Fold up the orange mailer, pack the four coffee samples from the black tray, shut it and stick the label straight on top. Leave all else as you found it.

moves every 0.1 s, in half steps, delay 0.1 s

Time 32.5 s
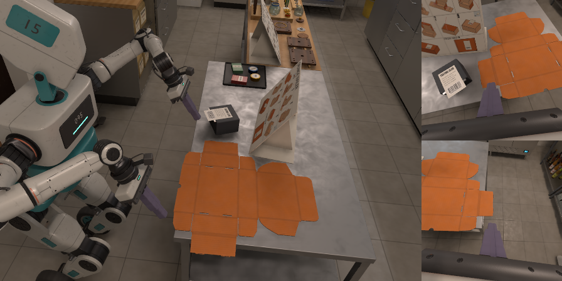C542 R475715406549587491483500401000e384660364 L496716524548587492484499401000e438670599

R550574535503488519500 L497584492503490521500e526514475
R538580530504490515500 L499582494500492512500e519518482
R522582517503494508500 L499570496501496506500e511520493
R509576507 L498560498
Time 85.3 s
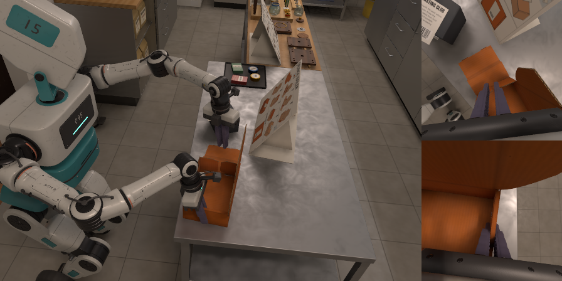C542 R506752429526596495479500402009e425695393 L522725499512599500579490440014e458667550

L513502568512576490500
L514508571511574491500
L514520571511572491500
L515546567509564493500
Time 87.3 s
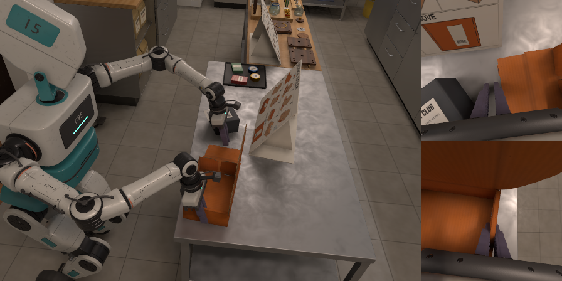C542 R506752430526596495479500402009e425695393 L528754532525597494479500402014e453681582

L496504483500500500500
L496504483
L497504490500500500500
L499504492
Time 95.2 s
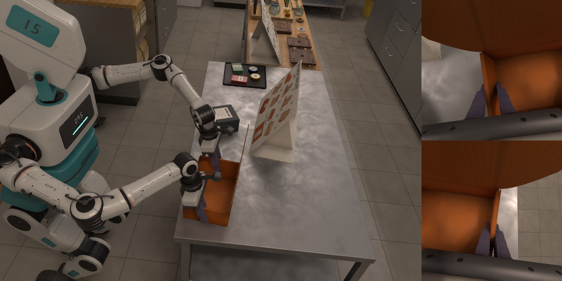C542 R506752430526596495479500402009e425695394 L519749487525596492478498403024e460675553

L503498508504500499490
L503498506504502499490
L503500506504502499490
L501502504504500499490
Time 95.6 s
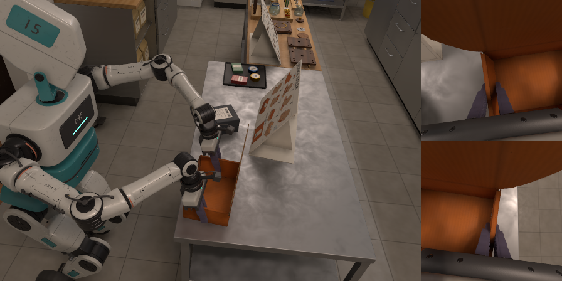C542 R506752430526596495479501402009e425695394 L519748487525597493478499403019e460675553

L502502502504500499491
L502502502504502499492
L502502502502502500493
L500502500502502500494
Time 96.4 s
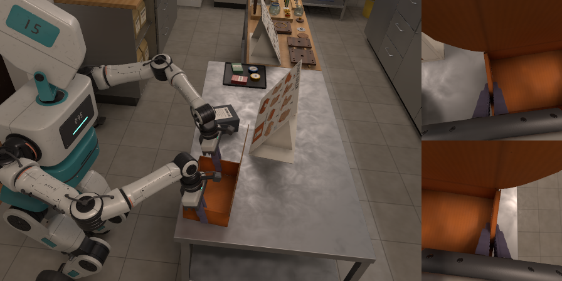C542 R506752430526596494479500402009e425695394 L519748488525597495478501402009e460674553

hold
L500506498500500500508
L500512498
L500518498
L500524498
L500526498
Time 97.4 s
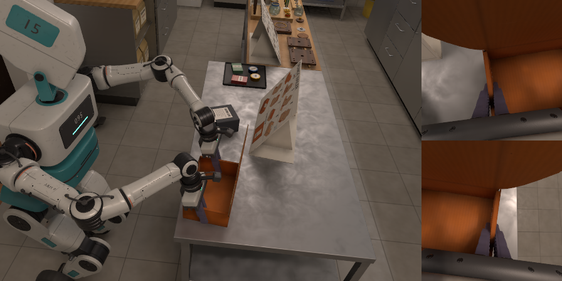C542 R506752429526596494479500402009e425695394 L519752488526596494478500403010e460676553

hold
R502502500500500500500 L502502500500500500500
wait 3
R500500500
hold
L500500500
hold
R502500500500500500517 L500500500500500500517
hold
hold
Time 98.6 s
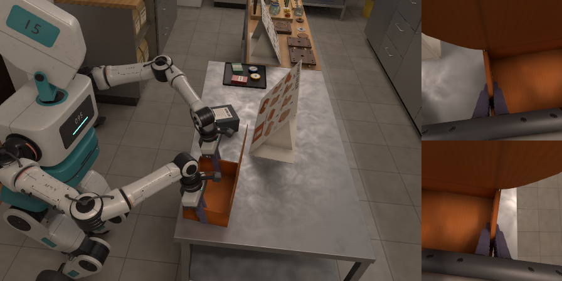C542 R506752429526596494478500402009e425695394 L519752488526596494478500402009e460676553

hold
hold
hold
hold
R500490500 L500496500
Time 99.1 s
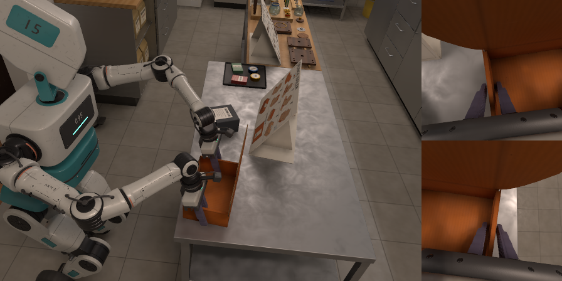C542 R506752429526597494478500402026e425695394 L519752488526596494478500402026e460676553

R500472500 L500490500
R500442500 L500478500
R500414500 L500464500
R491396493 L500450500
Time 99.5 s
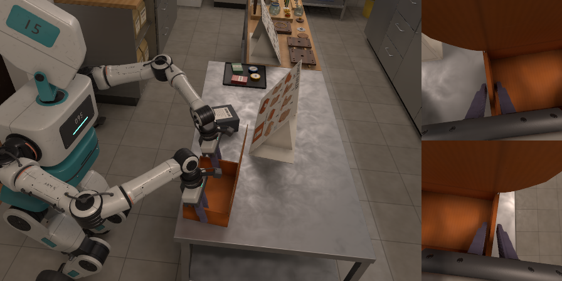C542 R506745429526596494478500402026e426692394 L519749488526596494478500403026e460675553

R477392479500500498500 L500436500
R459402458499500494500 L498428502
R442420439497500490500 L495424505
R431430430497500490500 L487434520499500496500
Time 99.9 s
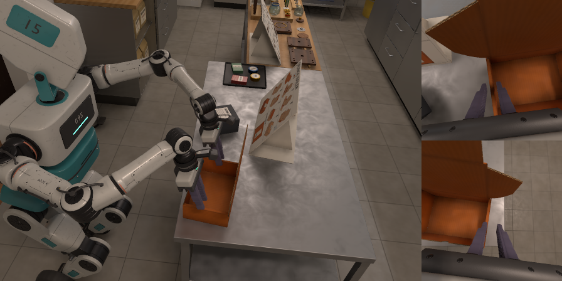C542 R501723424528596494478500402026e422681389 L519736488526596494478500402026e458669553

R427432427497500490500 L477446537497500490500
R427432429497500490500 L470458552498500486500
R427432429497500490500 L466466558498500486500
R427434427497502490500e423482447 L464470557496500485500
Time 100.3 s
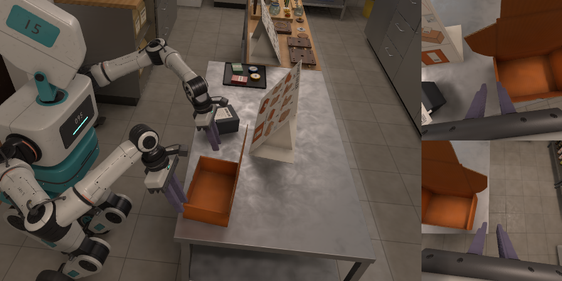C542 R485707409538592492478500402026e407678372 L515723496533594493478500403026e454662565

R427434427497502490500e414472452 L463470559496500485500
R427432427497500490500 L463470559498500486500
R427432427497500490500 L463470559498500486500
R429432429497500490500 L466472558498500486500e454502566
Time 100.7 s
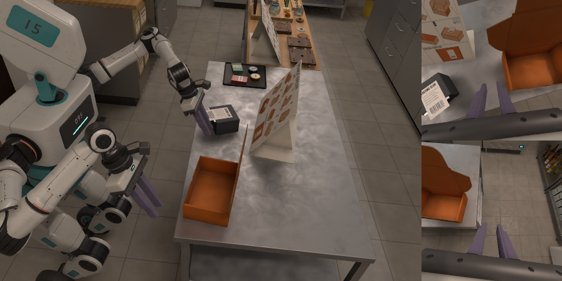C542 R469691393546588490478501402026e389674361 L507716509545589490478500403026e446661584

R429432429497500490500 L468472554498500488500e453504562
R433438434497500492500 L472476544497500490500
R443446444497502492500 L479482535497498492500
R456456453497502494500 L484488526499498494500
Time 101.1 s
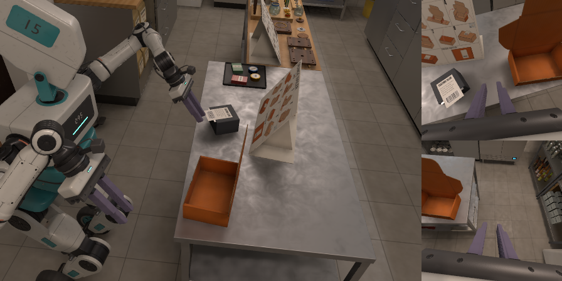C542 R453677377554584489478501402026e373674356 L499710520554583488477500403026e435662598

R465466463499502496500 L489490521501500496500
R477480477498500498500 L492492513500500498500
R491492491
hold
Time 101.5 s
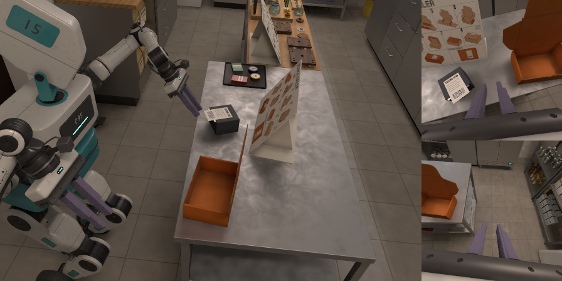C542 R445669369557581487478500402026e367674355 L496707525558581487478500402026e431664603

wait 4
R500500500
hold
hold
hold
B501500505
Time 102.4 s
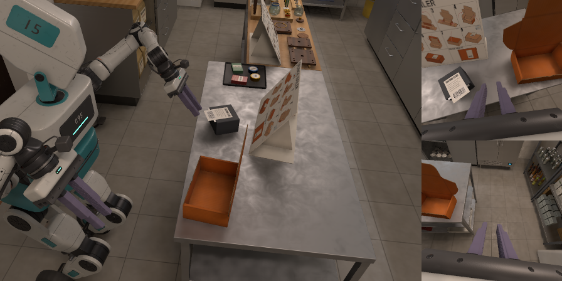C542 R445669369557581487478500402026e367674355 L496707525557581487478500402026e431664603

B502500513
R500500500 B504500521
B505500529
R502500500 L502502502 B507500537
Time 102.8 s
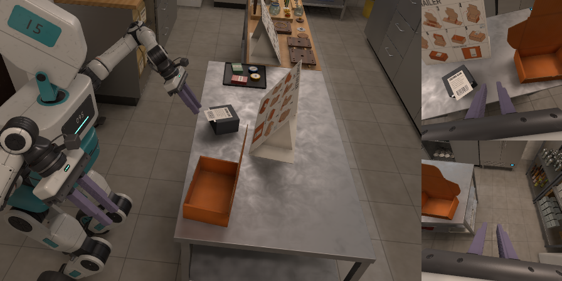C542 R450669372558581489481500402026e373674355 L496707530558581490482500402026e428664605

R502500502 B508500544
L500500502 B509501551
B510501557
R501498503 B511501563
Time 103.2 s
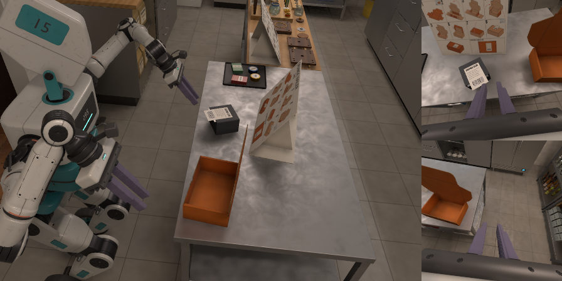C542 R469669385558581497495500400026e395674358 L493707548559581497495500400026e415664613

B512500568
B513501572
B513501575
L499502502 B513501578
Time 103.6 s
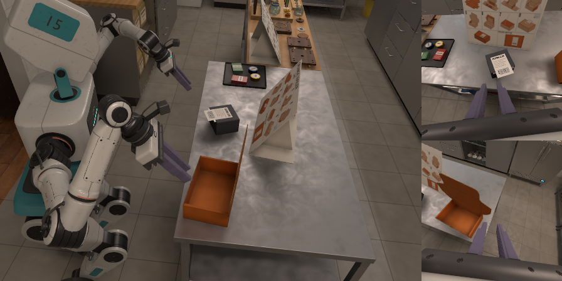C542 R494668410558581509516500401026e427674368 L484707574558581509516500401026e394665622

B514501579
R500500500 B514501580
B514501580
B514501580
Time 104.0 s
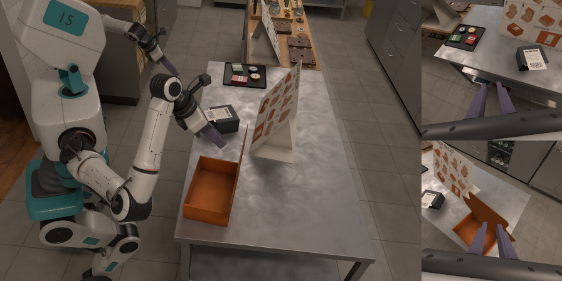C542 R516669445554581523539500408026e462674388 L466707601554581523539500408026e367665626

B514501578
B513501575
B513501571
B512501566
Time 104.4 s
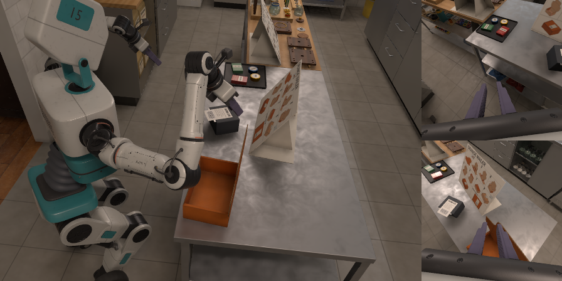C542 R529669484547581535560500420026e490674415 L442707624547581536560500420026e340665624

B511500561
R499500498 B510500556
B509500550
B507501543
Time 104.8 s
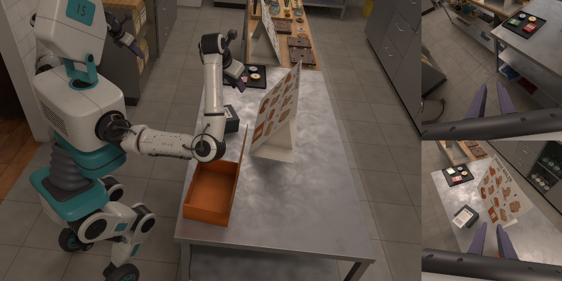C542 R532669516539581543574500433026e507674441 L420707637539581544575500433026e320665617

L502500499 B506501536
B505500528
R501500498 B504500520
B502500512
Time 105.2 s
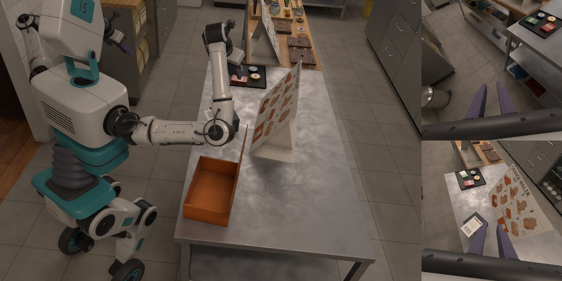C542 R531668536534581548582500442026e514674458 L406707642534581548582500442026e309665612

L502500500 B501500503
R500500498 B501500495
B502500487
B504500478
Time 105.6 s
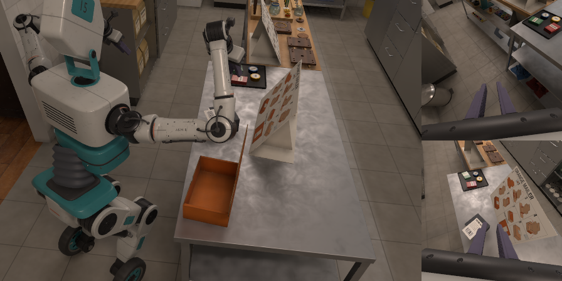C542 R531669538533581548582500443026e515674461 L405707643533581549583500444026e308664611

R501500498 B506500470
B507499463
L502498499 B508499457
L502498499 B510500450
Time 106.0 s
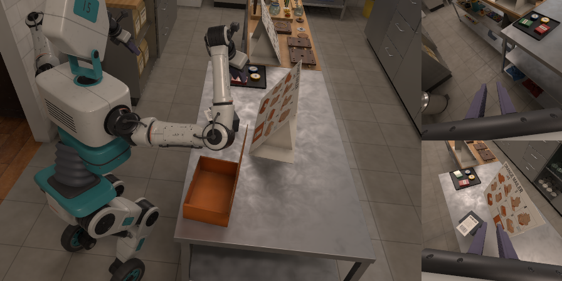C542 R535669527537581545577500436026e513674451 L418707643537581546577500437026e319664619

R500500500500502500500 B511500444
R500500500 B512499438
L502500499500502500500 B513499433
B514499428
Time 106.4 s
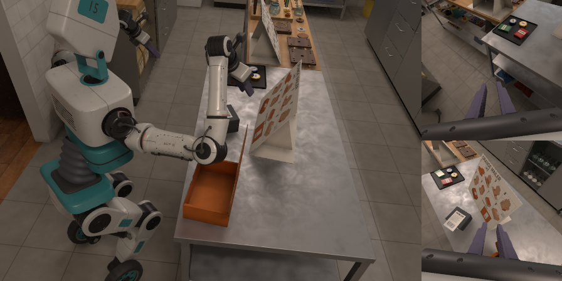C542 R540668504545581538565500424026e505674433 L445707639544581539565500424026e344664633

R500500500 B514499425
B515499423
B515499421
B515499420
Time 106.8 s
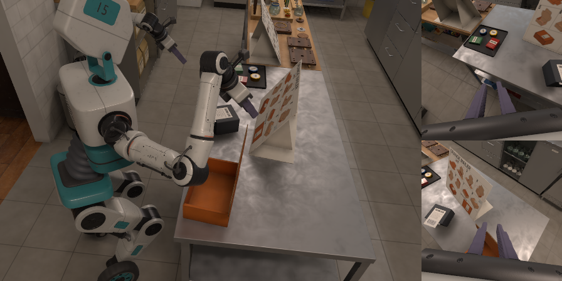C542 R540668473552581527545500411026e490674412 L479707626552581527546500411026e379664643

B515499420
B515499420
B515499421
B515499424
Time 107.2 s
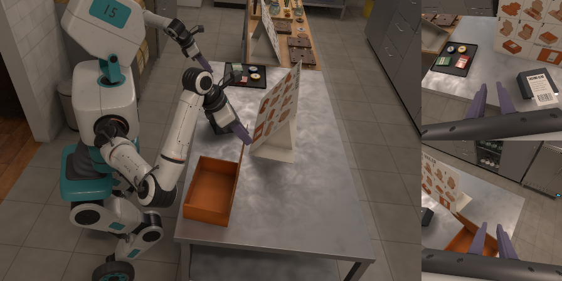C542 R533668441557581513522500402026e469674394 L512707604557581513522500402026e419664646

B514499427
B513499431
B513499435
B512499440
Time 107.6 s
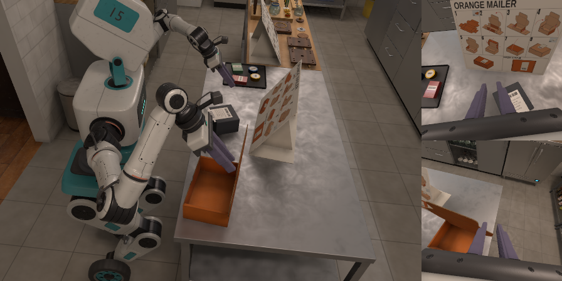C542 R519668413559581499499500400026e446674383 L536707577559581500499500400026e455664639

B510500446
B509500453
B508500460
R502500500 L500500502 B506500467
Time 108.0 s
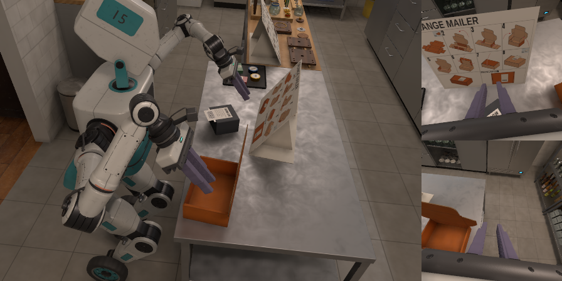C542 R505668395558581489482500402026e428674378 L549707554558581490482500402026e480664629

B505500474
R500500502 B503500482
R502500502 L500500502 B502500490
R502500502
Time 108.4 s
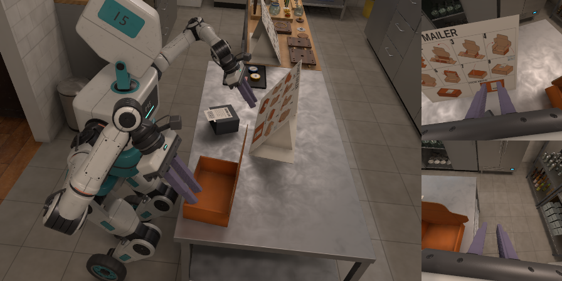C542 R497669388557581485474500403026e419674376 L554707542557581485474500403026e492664622

hold
hold
hold
L499504528500498500540
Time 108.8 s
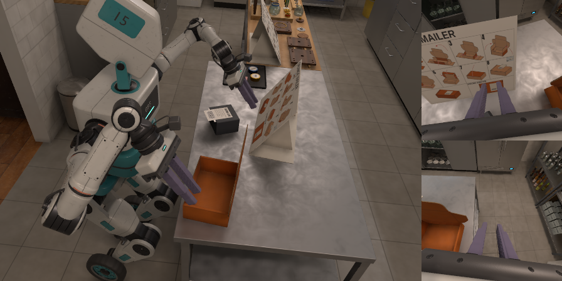C542 R497669387557581484473500404026e419674376 L554707541557581485474500404026e492665622

L498508556500496502540
L497512574500496502540
L498514582500496502540
L498516598500494502540
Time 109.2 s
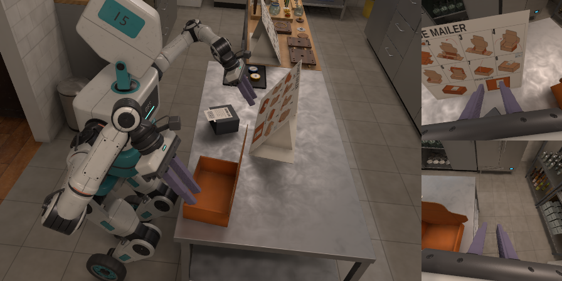C542 R497669387557581484473500404026e419674376 L554709552556581486476500403052e487670629

L497518614502492504528
L496518620502492504500
L498518620502490502500
L498518620502490502500
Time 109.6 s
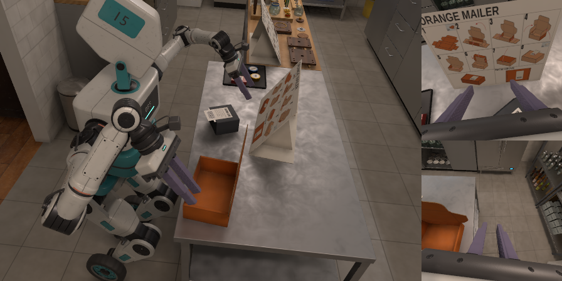C542 R497669387557581484473500404026e419674376 L553712576555583488480499402098e473683639

L496518622502492504500
L496520622502492504500e449550511
L498520622502490502500
L498518620500490502500
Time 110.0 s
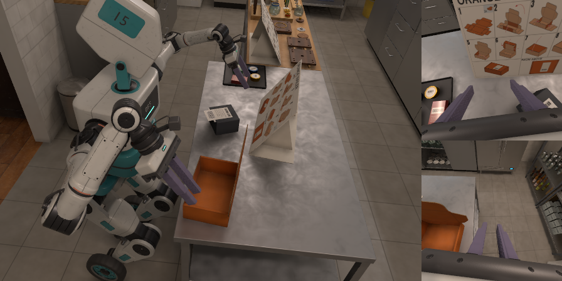C542 R497669387557581484473500404026e419674376 L553717603554584492487499401098e460695644

L496518620502492504500
L498518622502492504500e480522500
L498518622502490502500e488518499
L498518620502490502500e492510499
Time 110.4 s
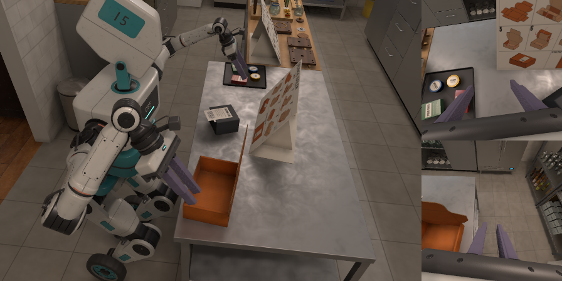C542 R497668387557581484473500404026e419674376 L552721631552585495493499400098e453701644

L496518620502492502500
L498518622502492502500
L498518622502490502500
L500516621504490502500
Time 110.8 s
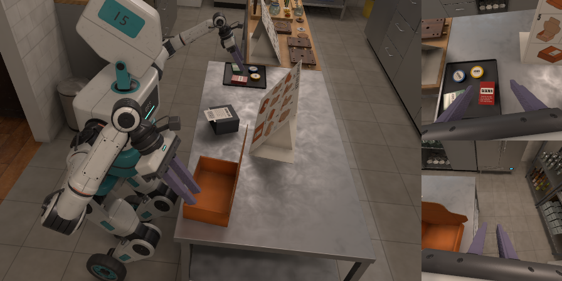C542 R497669387557581484473500404026e419674376 L551725658551586498498498400098e452702644

L498518616504490502500e530478499
L500524604502492502500e533478495
L501532589502494502500e531476493
L503534553504494500500
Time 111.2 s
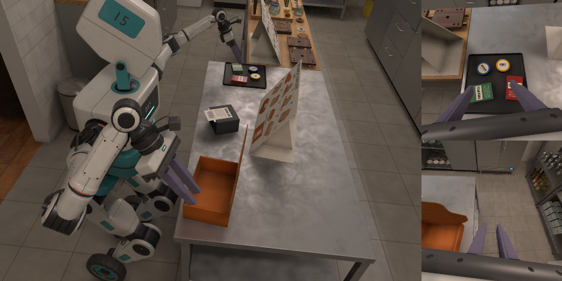C542 R497669387557581484473500404026e419674376 L550730683548587501504498400098e458697644

L502532520
L504518504
L502506500
hold
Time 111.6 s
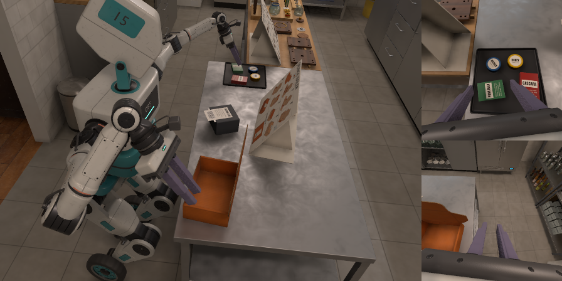C542 R497668387557581484473500404026e419674376 L550737690548588503507500400098e459696644

hold
L500514504500500500495
L497532508
L497548508
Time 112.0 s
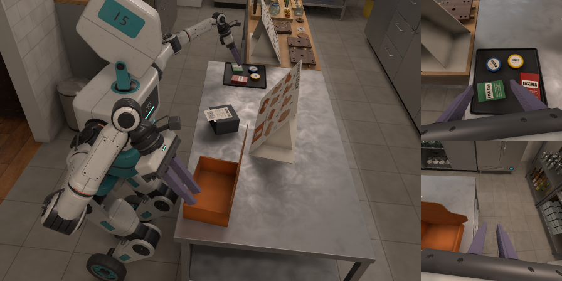C542 R497669387557581484473500404026e419674376 L550738690548588503507500400098e459696644

L497554508
L497548506
L500534502
L500518500
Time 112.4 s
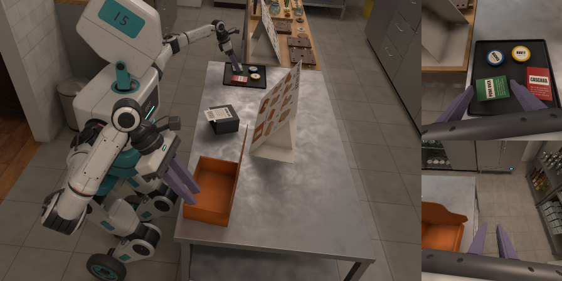C542 R497668387557581484473500404026e419674376 L550749692548588503507500400098e458697644

hold
hold
hold
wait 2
L500500500500500498485
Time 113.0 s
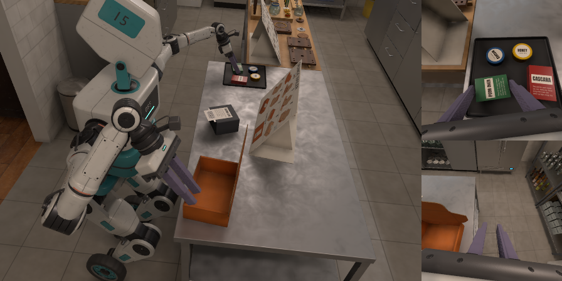C542 R497669387557581484473500404026e419674376 L550751692548588503507500400093e457697644

hold
hold
hold
hold
